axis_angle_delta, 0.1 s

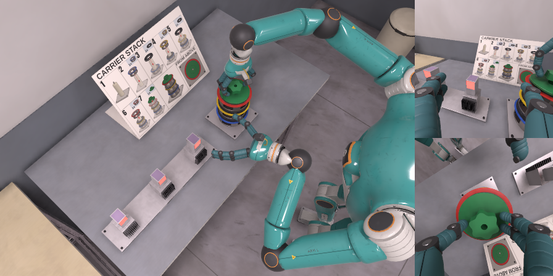R 588 -104 201, 1 0 -100, 70 71 0, 56, tips 0 -37 145, 12 36 146, -12 36 146. L 556 80 194, 98 -11 -17, -11 -99 4, 126, tips 0 75 145, 12 -74 146, -12 -74 147. Base. Camera 442 560 1130, 16 -43 -89, -94 -35 0

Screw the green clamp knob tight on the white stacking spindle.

right position: 0.0 0.0 -0.1; rotation: -0.01 0.01 1.00 25.9; gripper: 5.7; thumb: 0.0 0.0 0.0; index: 0.0 0.0 0.0; middle: 0.0 0.0 0.0
left position: 0.0 0.0 0.0; thumb: 0.0 0.1 0.0; index: 0.0 0.0 0.0; middle: 0.0 -0.1 0.0
base: 0.0 0.0 0.0
